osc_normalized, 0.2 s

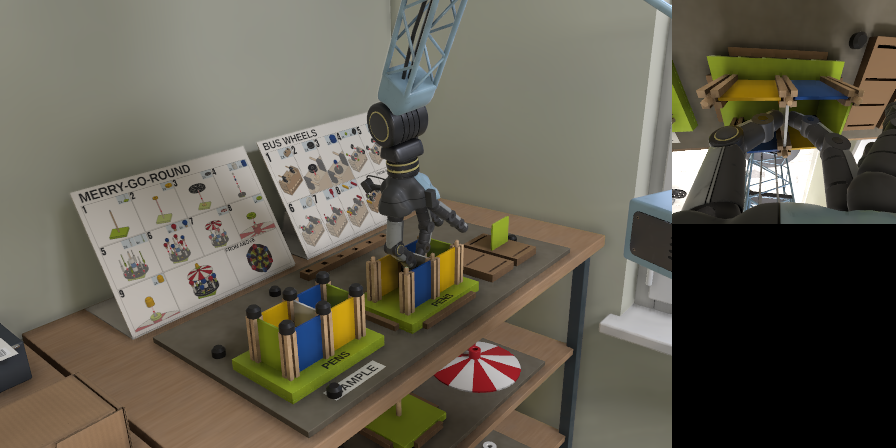R 635 270 106, 3 -13 -99, 38 -92 13, 1, tips 0 -12 175, 30 126 155, 0 12 178, -30 126 156. Camera -377 849 627, 86 -36 -36, -40 -91 -5

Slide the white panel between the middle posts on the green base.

[0.000, -0.003, 0.002, 0.000, 0.000, 0.000, 0.96, 0.000, -0.019, 0.000, 0.000, 0.000, 0.000, 0.000, 0.020, -0.002, 0.000, 0.000, 0.000]
